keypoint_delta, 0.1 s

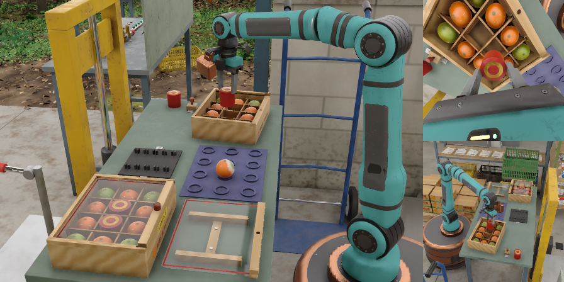R 47 605 1595, -1 100 0, 69 0 -72, 56. Base. Camera 1570, -1 46 89, 100 2 0

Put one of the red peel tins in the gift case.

R508534503505501495496501505 B500500500
